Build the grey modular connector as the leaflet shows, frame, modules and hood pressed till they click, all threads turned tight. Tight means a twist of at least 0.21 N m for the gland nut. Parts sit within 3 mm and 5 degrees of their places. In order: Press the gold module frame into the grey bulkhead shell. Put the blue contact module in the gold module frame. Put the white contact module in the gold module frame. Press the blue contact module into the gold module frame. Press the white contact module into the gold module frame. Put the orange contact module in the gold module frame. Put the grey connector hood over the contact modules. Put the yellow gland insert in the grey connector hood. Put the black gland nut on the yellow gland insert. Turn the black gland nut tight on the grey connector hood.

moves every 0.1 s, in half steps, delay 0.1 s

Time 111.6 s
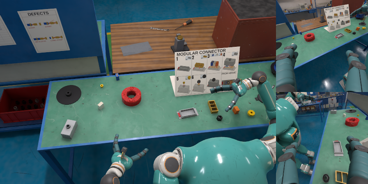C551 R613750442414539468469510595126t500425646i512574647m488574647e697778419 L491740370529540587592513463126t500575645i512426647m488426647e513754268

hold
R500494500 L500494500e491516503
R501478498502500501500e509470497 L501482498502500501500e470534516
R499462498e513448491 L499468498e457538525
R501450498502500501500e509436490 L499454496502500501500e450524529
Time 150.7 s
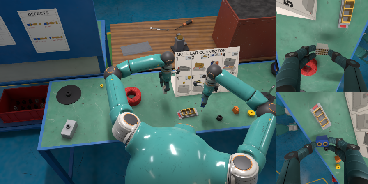C551 R593761448500600500528500596029t500477645i512524646m488524646e645711394 L537761474500600500521500402029t500523645i512477646m488477646e467713454

R439538512502464501500 L468504514
R441544512500464502500 L483502508
R443546511500464500500
R451548509500468500500 L500500500
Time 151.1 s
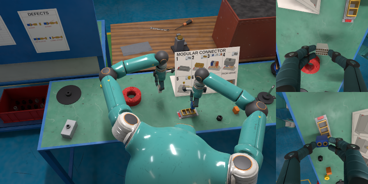C551 R580770450500600500501500600029t500477645i512524646m488524646e636716399 L532762477500600500521500402029t500523645i512477646m488477646e461713453

R461544509500472500500
R475540506500478502500
R484532504502484501500
R492522500
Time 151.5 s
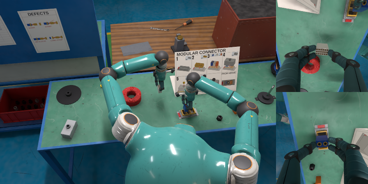C551 R572779452500600500482500598029t500477645i512524646m488524646e628721402 L532762477500600500521500402029t500523645i512477646m488477646e461713453

R498510500500496500500
R500504500
R500502500
hold
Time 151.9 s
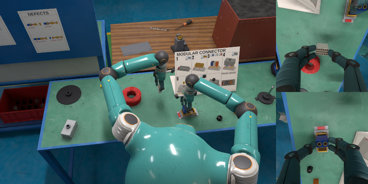C551 R572781452500600500479500598029t500477645i512524646m488524646e627723402 L532762477500600500521500402029t500523645i512477646m488477646e462713453

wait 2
R501504498502502500500
R501510496506504501500
R501512498
R502512500
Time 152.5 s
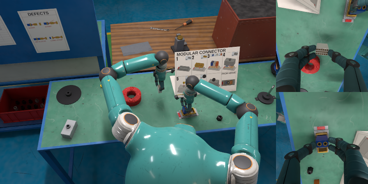C551 R572783452500600503480497598029t500477645i512524646m488524646e628723402 L532762477500600500521500402029t500523645i512477646m488477646e461713453

R500512500
R500510500
R500510500
R500512500
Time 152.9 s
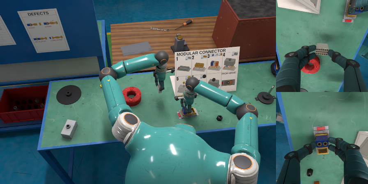C551 R572785452500600503481497598029t500477645i512524646m488524646e629725402 L532762477500600500521500402029t500523645i512477646m488477646e461713453

R500508500
hold
R500500500
hold
Rt500513496i500489497m500489497
R500508500t500525489i500479493m500479493
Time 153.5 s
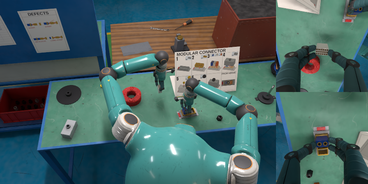C551 R572787452500600503481497598029t500477645i512524646m488524646e628726401 L532762477500600500521500402029t500523645i512477646m488477646e461713453

R500514500t500537479i500469487m500469487
R500516500m500470487
R500514500t500534481i500472488m500472488
R500516500t500529486i500476491m500477491e498500500
